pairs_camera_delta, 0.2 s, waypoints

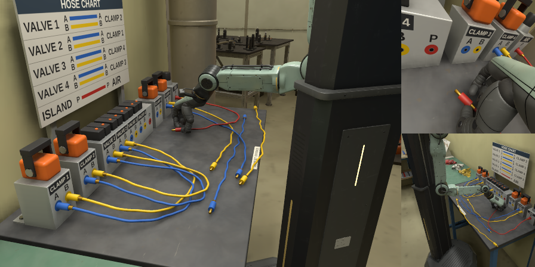R -75 -9 1210, -15 94 30, -48 -33 81, 11, tips 22 35 128, 23 78 130, 8 52 89, -13 48 79. Base. Camera 462, 0 -92 -39

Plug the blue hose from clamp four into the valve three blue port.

position x=+0 y=-12 z=-5 grip=+1 thumb thumb_x=+0 thumb_y=+0 thumb_z=+0 index index_x=+1 index_y=+0 index_z=+0 middle middle_x=+0 middle_y=+0 middle_z=+1 ring ring_x=+0 ring_y=+0 ring_z=+1 | base forward=+0 left=+0 turn_left=+0.0
